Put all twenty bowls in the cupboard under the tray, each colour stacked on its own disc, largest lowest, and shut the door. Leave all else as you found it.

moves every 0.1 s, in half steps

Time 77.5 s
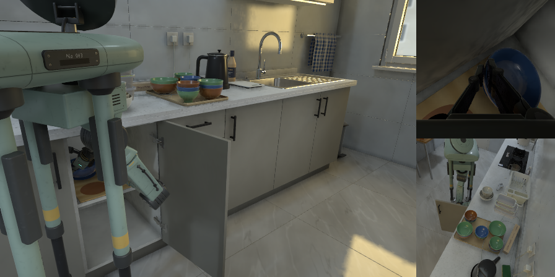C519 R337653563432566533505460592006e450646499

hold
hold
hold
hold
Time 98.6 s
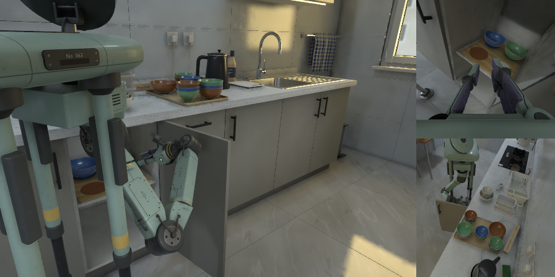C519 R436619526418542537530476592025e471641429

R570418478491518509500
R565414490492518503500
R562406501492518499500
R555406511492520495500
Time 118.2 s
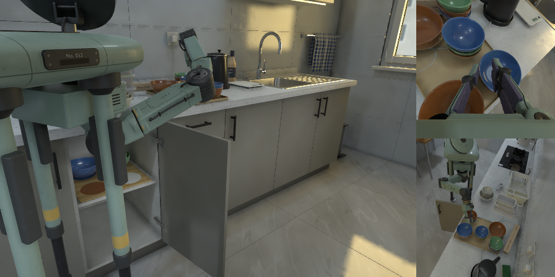C519 R488541623515569571597477501025e495536499

hold
hold
R499508512500504500500
R498516526500508500500
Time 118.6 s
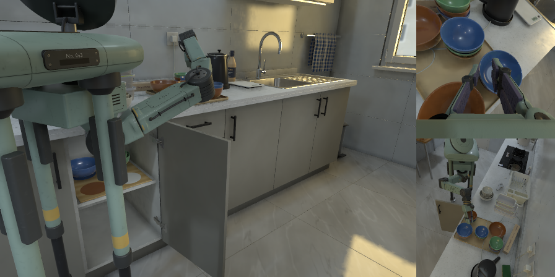C519 R488542625517569571597477499025e495536500

R497526534500508500500
R499532534502508500500
R498536528502508500500
R498534520500506500500
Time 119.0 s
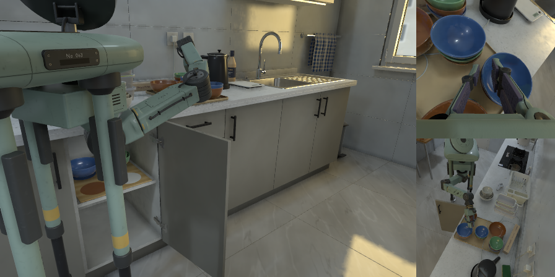C519 R487549632521569570597477493025e492538505

R499530514
R501526510
R500516504
hold
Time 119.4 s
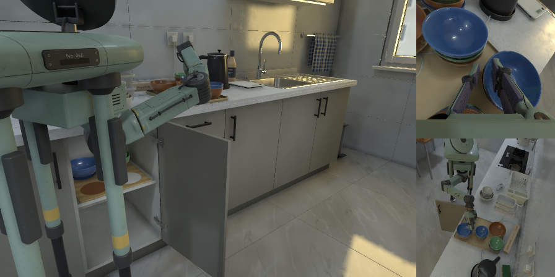C519 R488554633521569570597477493025e492540507

hold
R500500500500500500475
hold
hold
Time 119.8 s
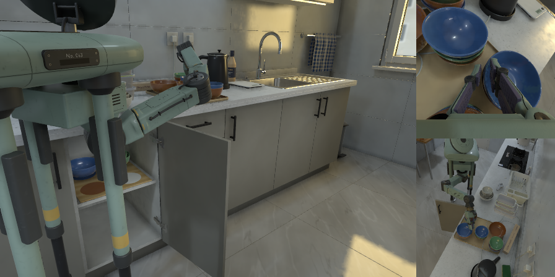C519 R488554633521569570597477493014e492540506

hold
hold
hold
hold
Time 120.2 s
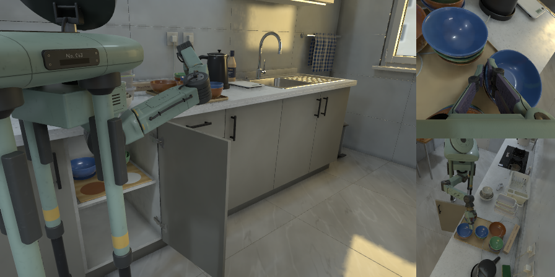C519 R488554633521569570597477493007e492540506

hold
hold
R500496500499500494500
R500490500499500488500
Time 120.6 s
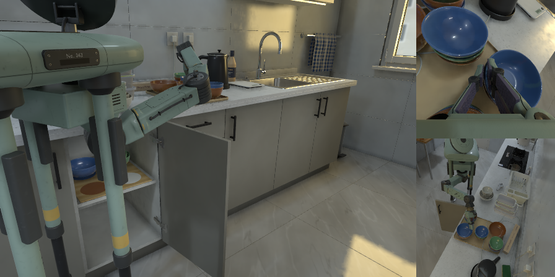C519 R488554633522569569597476493006e492540507

R498478500499500490500
R498468498499500494500
R500476498500500496500
R500486498
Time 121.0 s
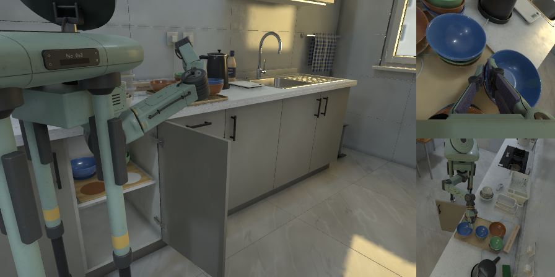C519 R487550633524568569596473493006e490537507

R500494500500500496500
hold
hold
hold
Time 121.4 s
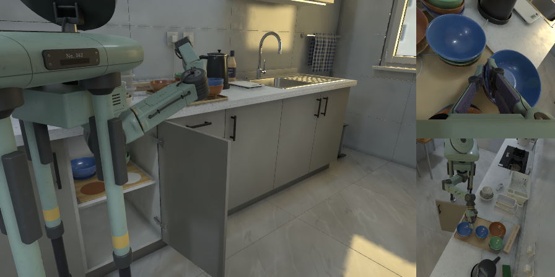C519 R487549633525568569596472493006e490537508

hold
R500500498500500498500
hold
hold
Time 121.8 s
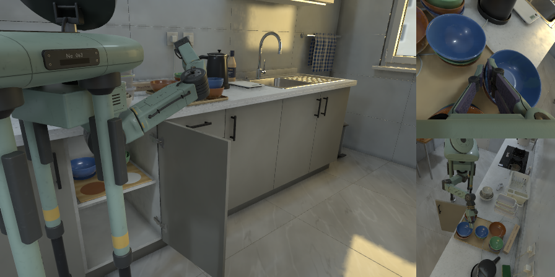C519 R487549633525568569596471493006e490537507

R499480494500498500500
R499460488502494500500
R498444474502488500500
R497442460500484502500
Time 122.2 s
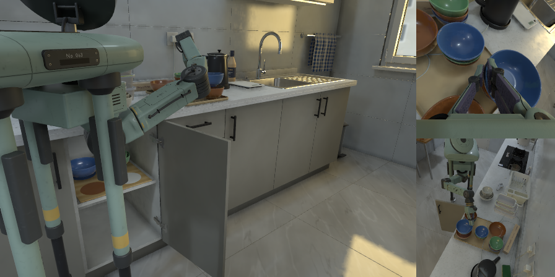C519 R487540629520568571596472499006e491535505

R493448444498478504500
R488456431494474503500
R487466415490470501500
R482474407488466499500
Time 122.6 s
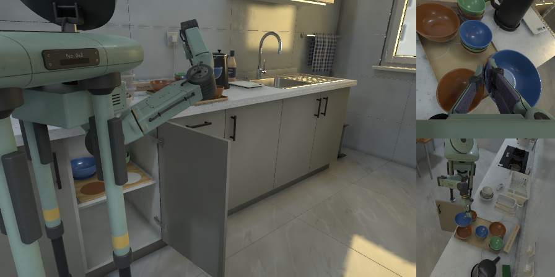C519 R485532615507570571595475516006e496533494

R482482403486464497500
R481486401484464497500
R479490399484464495500
R479494399483462493500
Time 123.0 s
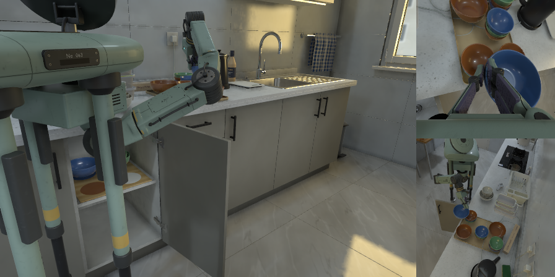C519 R480529591489578561585476546006e501534483

R479500397485462493500
R479508397487464493500
R479516393487464493500e520530458
R477522394487462491500e521536460
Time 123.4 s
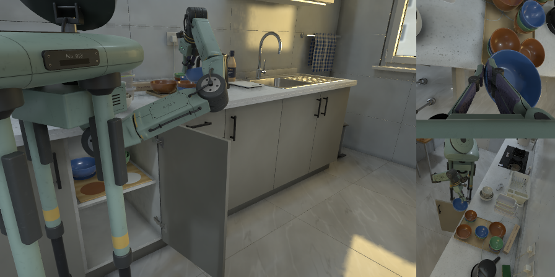C519 R476531569478584550568477569006e505538473

R475530396489464493500e520538454
R475536398493466493500e517528436
R473544400495466494500e514526425
R471548402495466494500e509522417
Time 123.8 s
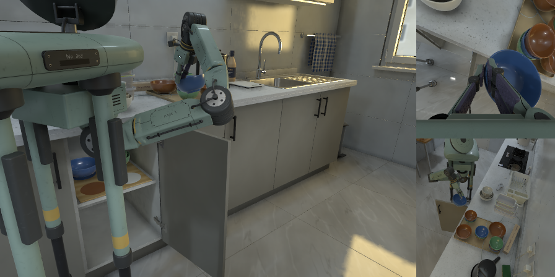C519 R471538549472587541550477583006e509545460

R472552406496470496500e505526419
R474556408496470498500e508550431
R474562412498472500500e509570445
R474564414498472504500e500560432
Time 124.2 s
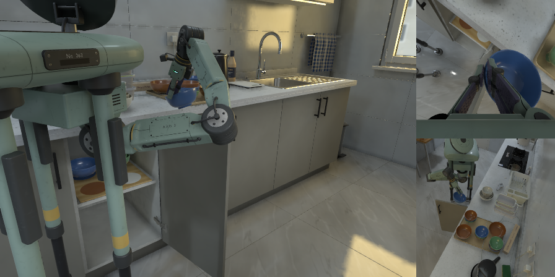C519 R464552527464588532528477593006e511555445

R475568416497474508500e493560422
R477572416497476510500e490574431
R479576424495478516500
R480578429494480525500
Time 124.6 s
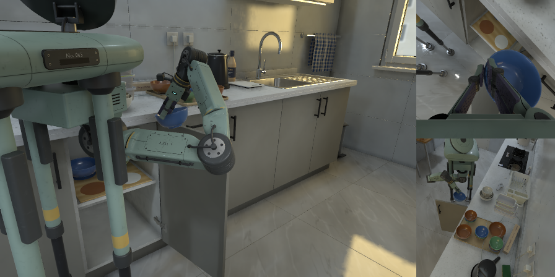C519 R460568510450584523514482597006e509572430

R481580441495486531500e472618454
R484582455495492535500e458600435
R485580469495498537500e451594442
R483578483495502537500e448606460
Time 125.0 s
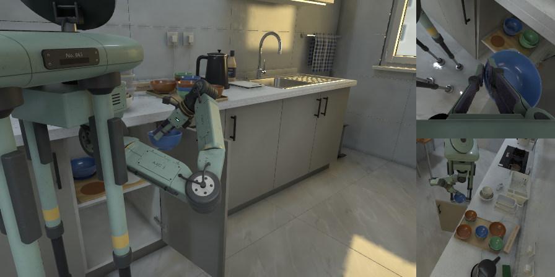C519 R456586501429568517513489599006e501595419

R476576500499504536500e444610481
R465574513501504534500e441606491
R450572526503504530500e440602505
R439566541504502524500e445592519
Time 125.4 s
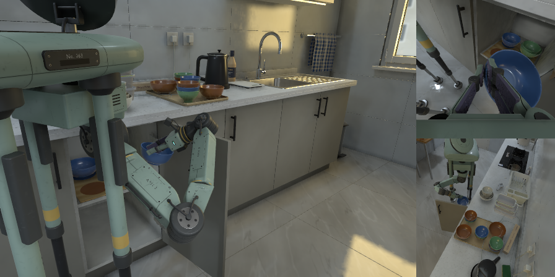C519 R447603505414548519518493598006e488619417

R430558550508500517500e454574530
R423550557509498511500e465560537
R421542559509496507500e478548546
R417538561510494505500e485542554
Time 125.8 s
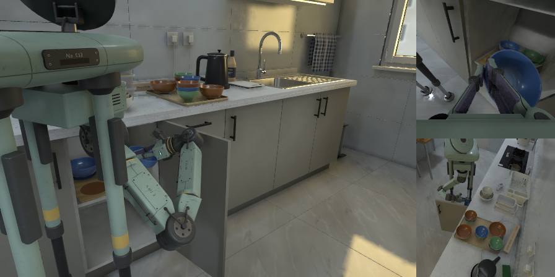C519 R430613517410539519516489598006e480633425

R417534563510494503500
R415530564510494501500
R415528564512494499500
R415526564512492497500
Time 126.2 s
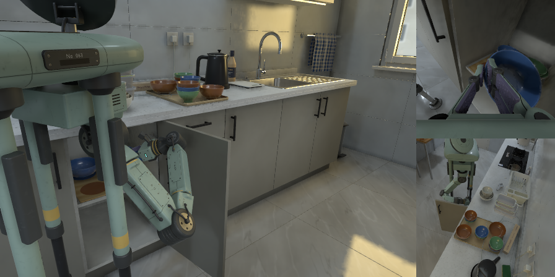C519 R411620531408537516511482598006e479639439

R413526564512492497500e489524581
R415524562510494497500e481524580
R413522562510494497500
R413522562510494497500
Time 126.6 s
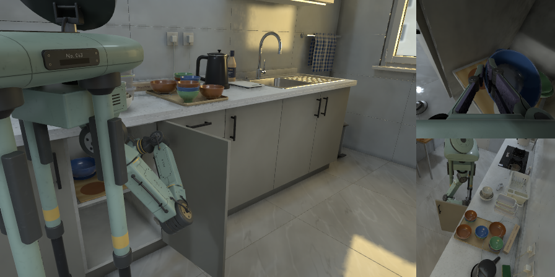C519 R392626544408538513504476597006e476643458

R411522560512492497500
R413520558510494497500
R409520556508494495500e471502587
R406520552508494495500e468496589
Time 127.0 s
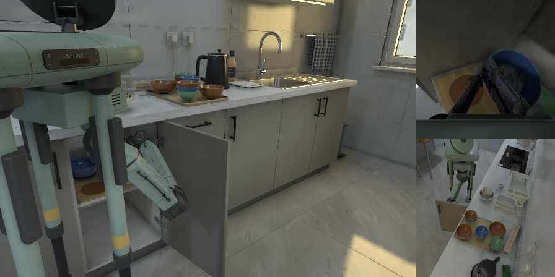C519 R374630555409540509497472596006e472643478

R404518549507494493500
R401520545505492492500
R407522540503492488500
R417522533499494484500
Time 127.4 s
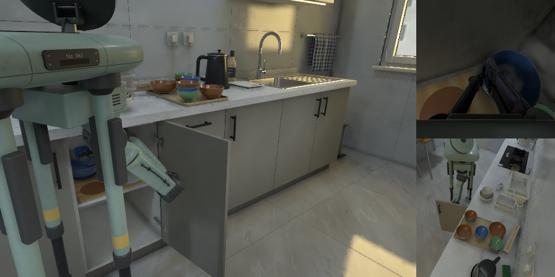C519 R353636564411546503488471595006e465638500

R436524526496496478500
R456526520494496472500
R473528514493496468500
R487528509493498468500
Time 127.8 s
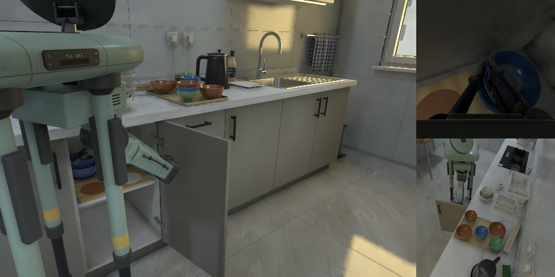C519 R342643568424565495478481596006e459628517

R496526504496500476500
R500522502499500488500
R502512500
hold
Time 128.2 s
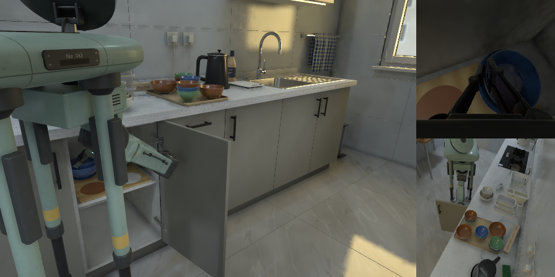C519 R342647568430571494477485596006e458624521

hold
hold
R500500500500500500519
hold
hold
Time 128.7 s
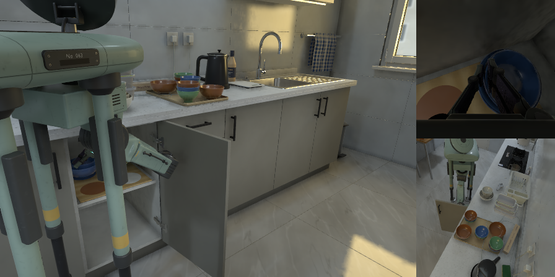C519 R342647568430571494477485596011e458624521

hold
hold
hold
R500498500500500502500
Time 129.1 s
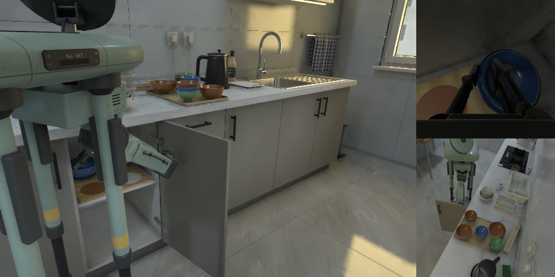C519 R342647568430571494477485596025e458624521

R500484500499498506500
R502470498499498510500
R507468493497498514500
R515474489498496518500e510526471
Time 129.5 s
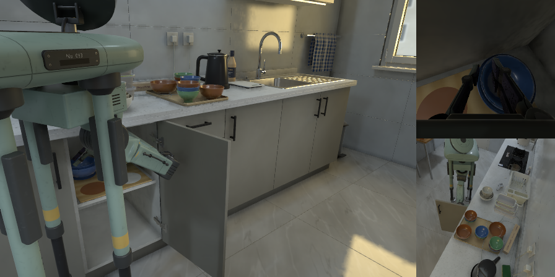C519 R343642568425566493477484596025e459625520

R528484477496496522500
R543494466496496522500
R562500456498498518500
R580498449497500512500
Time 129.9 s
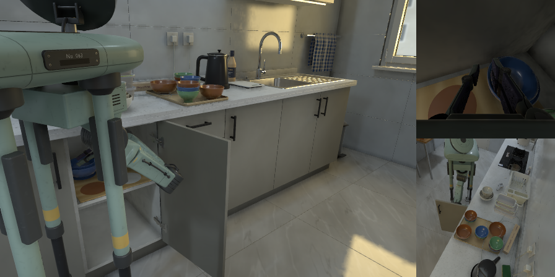C519 R352640561416553490477482596025e465634506

R588494444497502508500
R588492444498504504500
R589488444496506504500e530524401
R594484446496508504500e525520397
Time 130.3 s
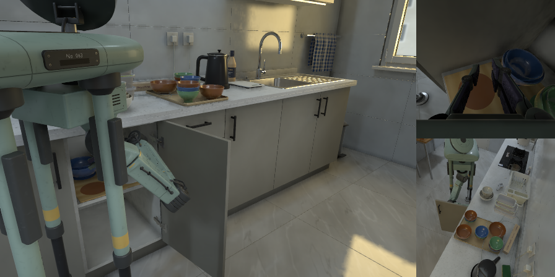C519 R372638549413548493483482597025e473641483

R592480448496510504500e523512400
R592478448497510506500
R590476448497512508500
R592472450495514510500
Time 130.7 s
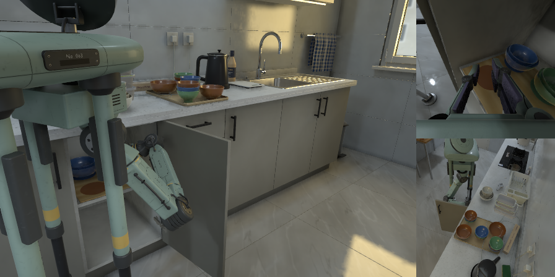C519 R391633538410543502494483598026e477643460

R592468450495514512500e499494398
R590464452497514514500e492494402
R588460454499516512500e490490411
R589456458499516512500e491486420
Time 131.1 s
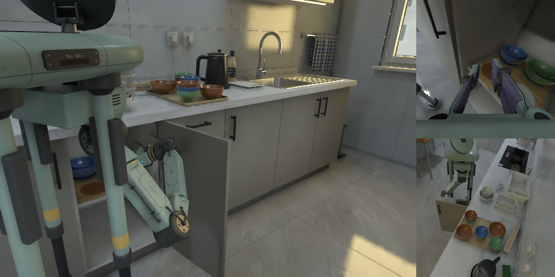C519 R411625528407534513508484598025e475642438

R587450460499516510500e492484432
R585442464499518508500
R582434471499518506500
R575426479498516504500
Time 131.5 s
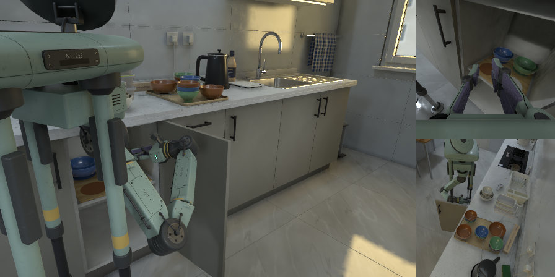C519 R429613521408528526523484596025e474638426

R567418488498516500500
R560412497498516498505
R551408508497516494500
R540406521497514492500
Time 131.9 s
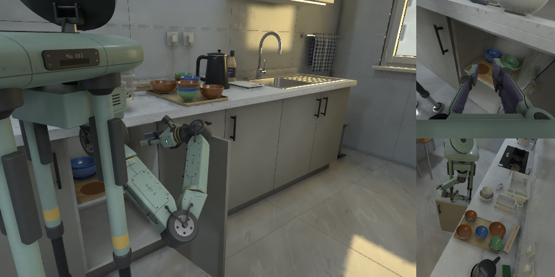C519 R442594520413531537534485593031e485627424

R529406538497514492500
R521412552497514492500
R514416567497516490500e572398542
R509424580499518490500e562396547
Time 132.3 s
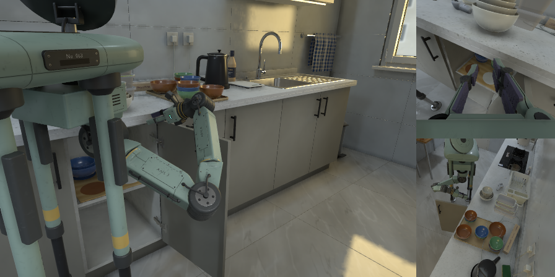C519 R447575530420539545542484589030e502606431

R508434588499520490500
R506438594499522492500
R506444596499524492500
R506446598499524490500
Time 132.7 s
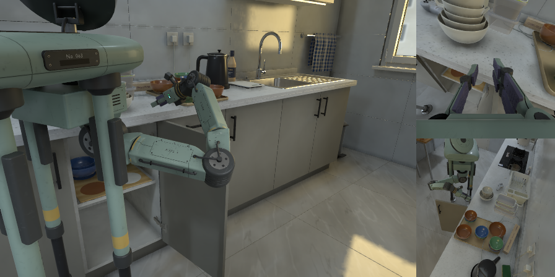C519 R448562549430545555554482582030e511585444

R507450600499526490500
R507452602499526492500
R509456602501526492500
R511458603501524492500
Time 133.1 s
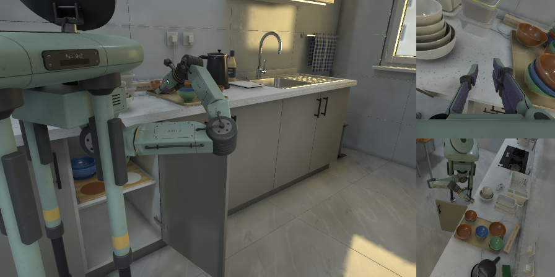C519 R450552571444551566566479572030e513565457

R511460605499524494500
R513466603499524494500
R515468605501524494500
R517468607502524496500
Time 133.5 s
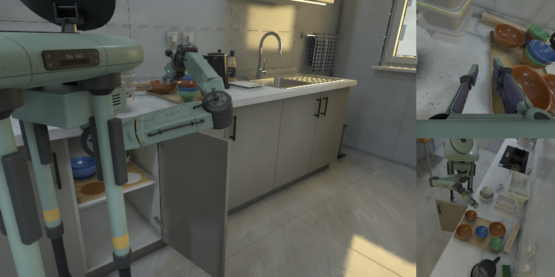C519 R453544593458553573575476561030e509549471

R519472609502524496500
R521478607502522496500
R523480606502520496500
R525482606504518498500
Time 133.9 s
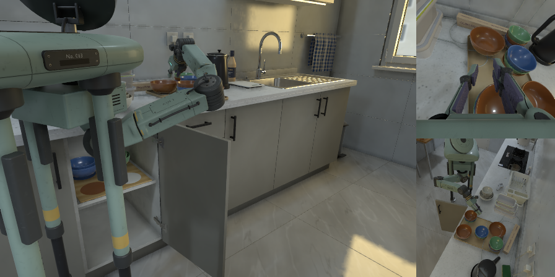C519 R458540616470555578583474549030e502539487

R527486604504518498500
R527490598504516500500
R523492584504514500500
R520496569504512500500
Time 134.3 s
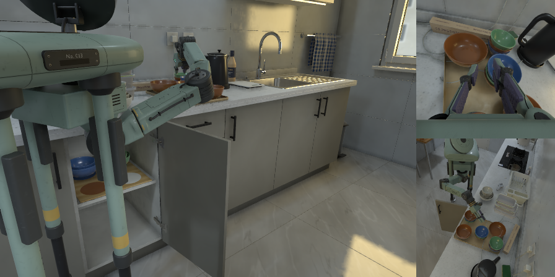C519 R464538636479554582588474540030e493538503

R514496545
R509496529504504498500
R503498516
R501498506502502500500
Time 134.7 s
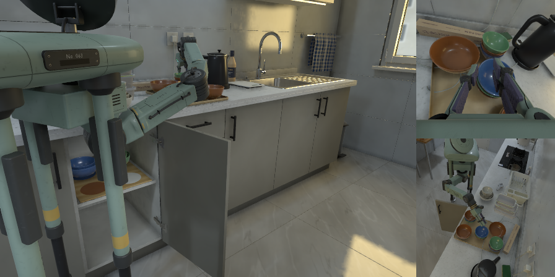C519 R466538643482552583589472537030e490538508

hold
hold
hold
R495508510
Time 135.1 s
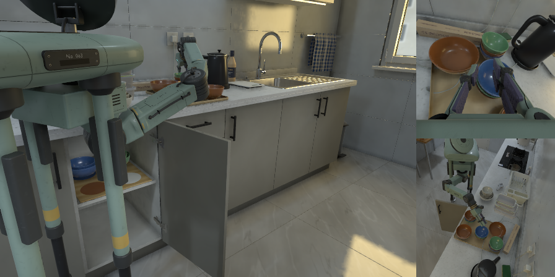C519 R466537643482552584589472536030e490538508

R490518519
R486526523
R488532523
R490534521
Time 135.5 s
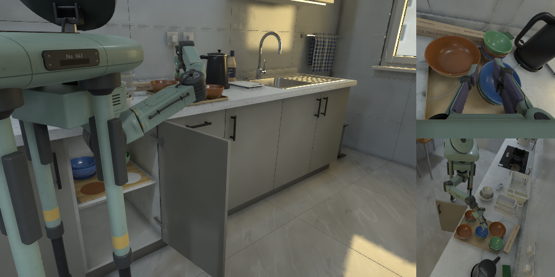C519 R463543648482552583589472536030e488540512

R493534517
R495528510
R497524506
R498514502
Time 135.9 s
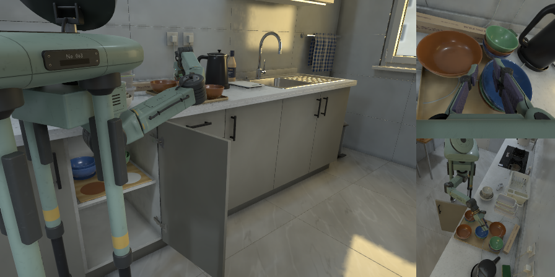C519 R462549650482552584589472536030e488543514

hold
hold
R500500500500500500470
hold
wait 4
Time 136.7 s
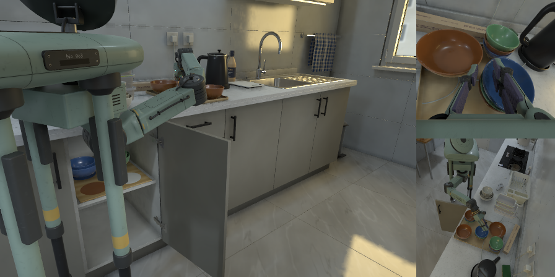C519 R462550650482552584589472536030e488543513

hold
hold
hold
hold
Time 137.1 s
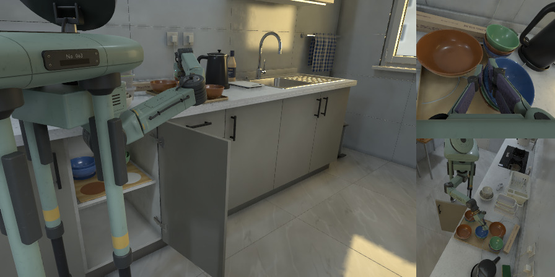C519 R462550650482552584589472536009e488543513

hold
hold
hold
R500496500500500496500
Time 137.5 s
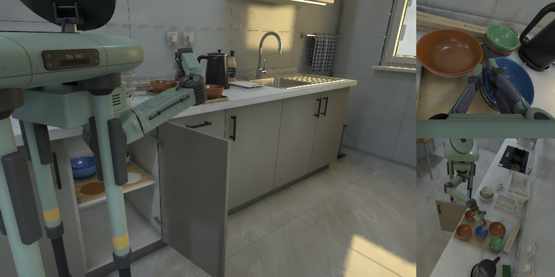C519 R462550650482552584589472536008e488543513

R500492500501500492500
R498480500501500492500
R500472500
R500478500
